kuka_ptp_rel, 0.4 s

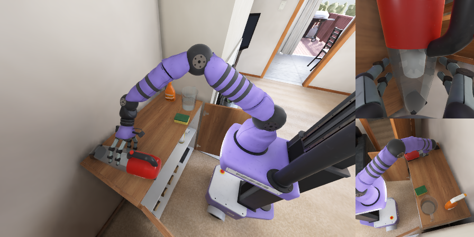R joints -11 52 18 78 31 49 -100, 581 365 871, -12 59 -80, -16 78 60, 105, tips 18 -61 146, 18 60 147, -18 60 147, -18 -60 147. Torso joints 496. Camera 228 490 1392, 33 -63 -71, -88 -47 0

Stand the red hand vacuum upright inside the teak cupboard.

PTP_REL {A1 -1.11, A2 2.09, A3 0.23, A4 -0.81, A5 -0.02, A6 -1.72, A7 0.05}
GRIP(104.8)
